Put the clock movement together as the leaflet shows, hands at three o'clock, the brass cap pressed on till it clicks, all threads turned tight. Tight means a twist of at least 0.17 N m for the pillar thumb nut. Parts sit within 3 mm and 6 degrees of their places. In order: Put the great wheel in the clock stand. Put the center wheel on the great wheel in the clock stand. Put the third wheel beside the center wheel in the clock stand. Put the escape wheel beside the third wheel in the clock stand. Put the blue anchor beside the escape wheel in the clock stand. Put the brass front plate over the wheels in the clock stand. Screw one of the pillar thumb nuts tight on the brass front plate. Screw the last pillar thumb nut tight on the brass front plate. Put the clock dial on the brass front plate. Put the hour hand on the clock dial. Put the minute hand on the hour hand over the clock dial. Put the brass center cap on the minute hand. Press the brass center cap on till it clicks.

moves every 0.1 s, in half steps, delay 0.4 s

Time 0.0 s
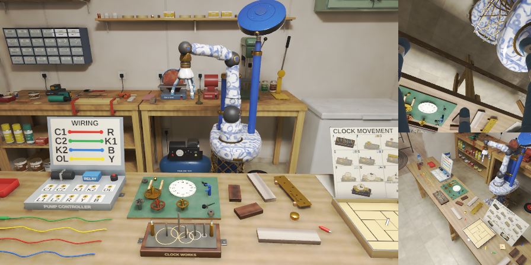C522 R481586611501600500600500494142t500418647i571541647m429541647e550542649

hold
R500496500
R500484500e500486500
R500470500e500468500
R500458500e500456500
R500448500e499456498
R500448500e499456498
R500452500e499456498
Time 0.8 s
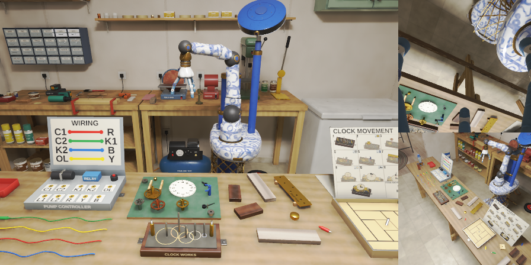C522 R481584611501600500600499494142t500418647i571541647m429541647e550541649

R500456500e500456500
R500456500e499456498
R500458500e500456500
R500456500e500456500
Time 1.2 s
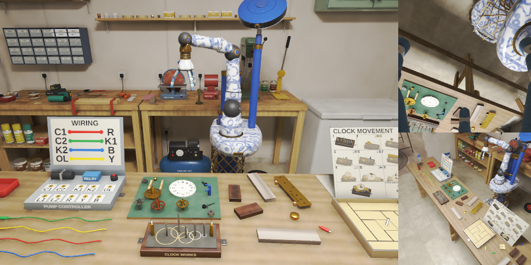C522 R481573611500600500600500494142t500418647i571541647m429541647e550532649

R500456500e500458500
R500458500e500458500
R500462500e500458500
R500470500e502458503
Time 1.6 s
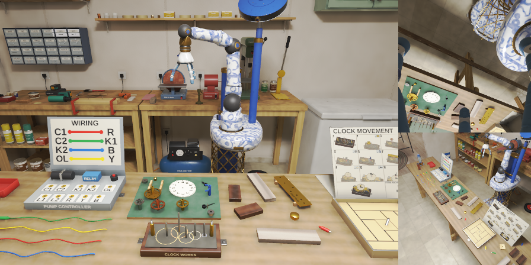C522 R481563611501600500600500494142t500418647i571541647m429541647e550520649

R500482500e501472504
hold
hold
hold
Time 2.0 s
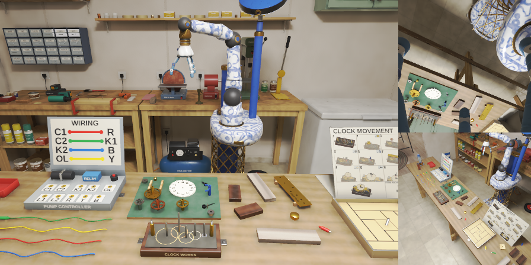C522 R481555611501600500600499494142t500418647i571541647m429541647e550512649

hold
hold
B504497500
B511492501
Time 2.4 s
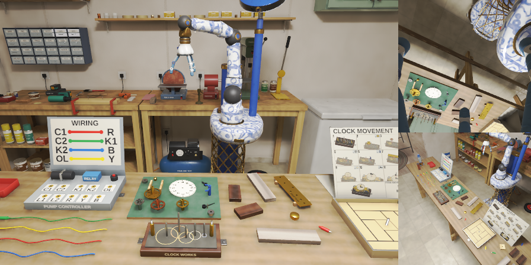C522 R481554611501600500600499494142t500418647i571541647m429541647e550510649

B519485501
R496502495 B525480501
B531475501
B537471502
B542467503
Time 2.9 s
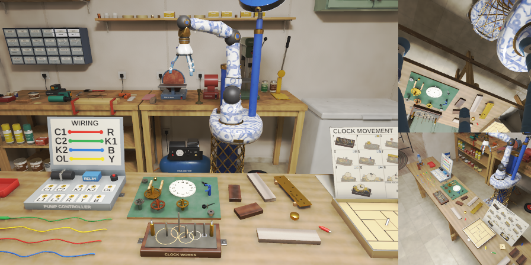C522 R479554609500600500600500494142t500418647i571541647m429541647e548510647

B545464503
B548461502
B550460502
B551460503
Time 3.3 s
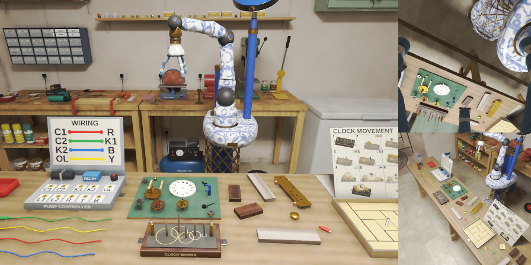C522 R467555595500600500600500495142t500418647i571541647m429541647e538510635

B551461503
B548462502
B546464502
B542467502
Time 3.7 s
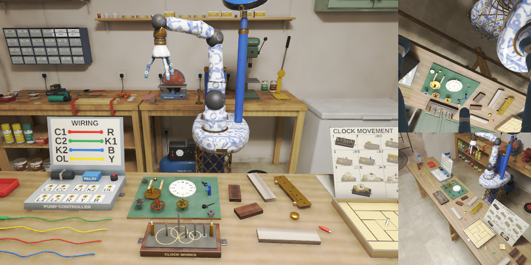C522 R448555572501600500600499496142t500418647i571541647m429541647e516510611

B537471502
B531475502
B525481502
B518486501
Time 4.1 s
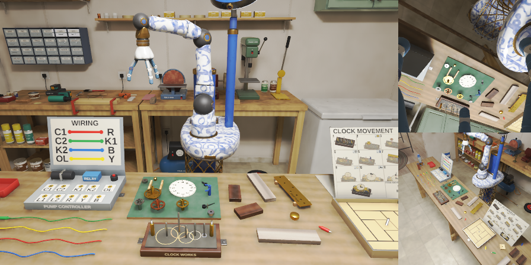C522 R434555555501600500600499496142t500418647i571541647m429541647e504510597

B511491500
hold
hold
hold
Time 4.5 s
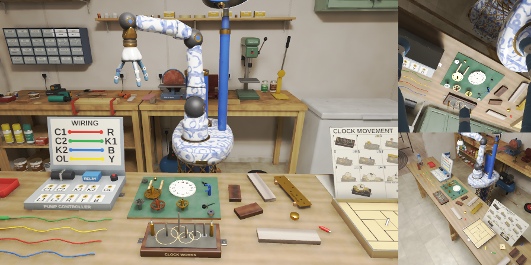C522 R423555542501600500600499497142t500418647i571541647m429541647e491510581

hold
hold
hold
R506488495500502500500
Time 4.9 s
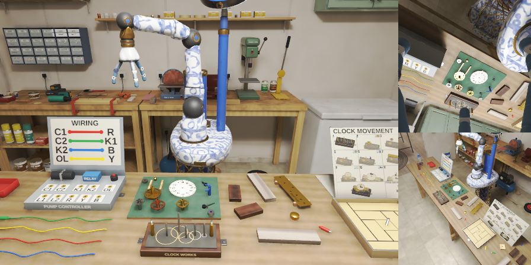C522 R423555541501600500600499497142t500418647i571541647m429541647e490510581

R516476488
R537470469500506500500
R559470449500510500500
R577478433500514500500
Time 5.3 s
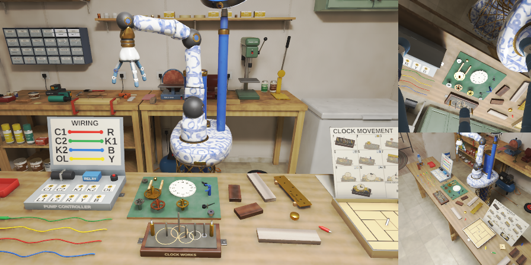C522 R423554541501600500600499497142t500418647i571541647m429541647e491510581

R587486426499518498500
R591494425499520498500
R591500425499522498500
R591510425499524498500
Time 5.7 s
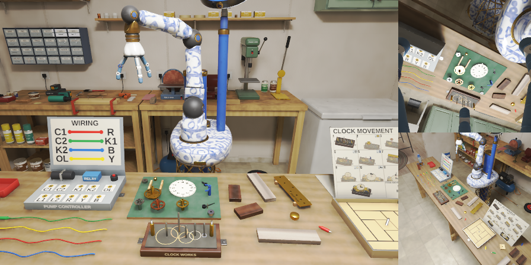C522 R434548531500600501599501490142t500418647i571541647m429541647e492510582

R588520424499524498500
R582540429498522497500
R574560435498522497500
R561582448499522498500
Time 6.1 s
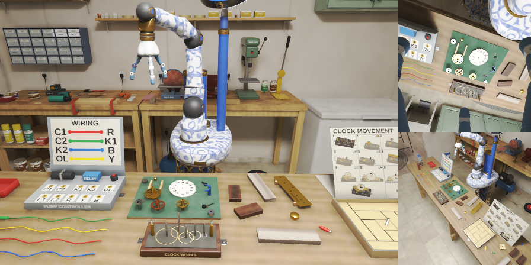C522 R453548515499600501596501474142t500418647i571541647m429541647e493510581

R547596459499520498500
R530602474499516498500
R516596485499512498500
R508572494499508498500
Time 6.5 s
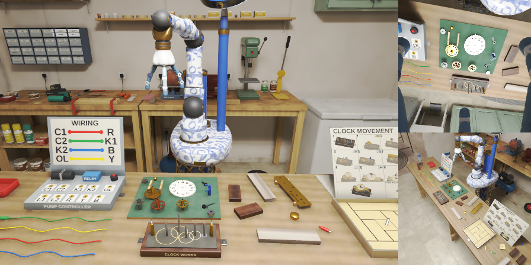C522 R467557503499600500592501460142t500418647i571541647m429541647e494510578

R503548498
R500524500499502498500
hold
hold
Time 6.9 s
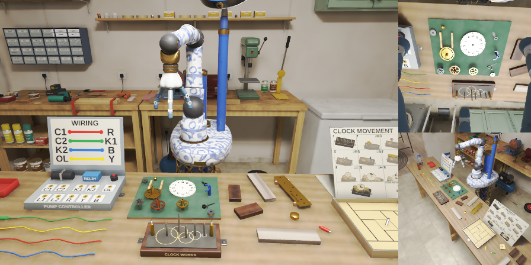C522 R472577498500600501587501451142t500418647i571541647m429541647e494510576

hold
hold
hold
hold
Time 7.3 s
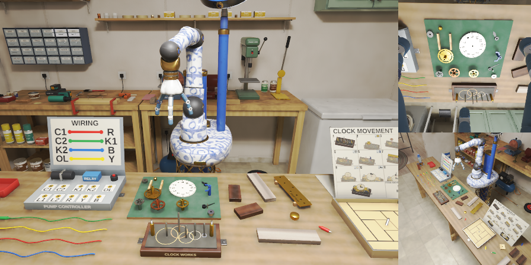C522 R473582498500600500586500449142t500418647i571541647m429541647e494510576

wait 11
R498494497t500505500i495497500m505497500
R494486492500502500500t500511500i491495500m509495500
R485484481500504500500t500511500i490494500m510494500
R477484470500508500500t500510500i491495500m509495500
R466488456500510500500t500507500i491495500m509495500
R458492446498512501500t500506500i491495500m509495500
R455500441498516501500t500505500i491495500m509495500
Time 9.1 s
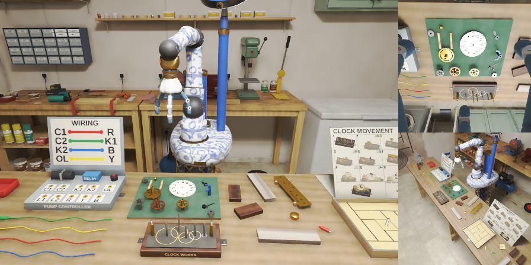C522 R472580497500600500586500449132t500426647i564537647m436537647e493509575

R456506443498518501500t500506500i491495500m509495500
R462524451500518500500t500507500i491495500m509495500
R467542457500518500500t500508500i490494500m510494500
R474556467498520501500t500508499i490494498m510494498
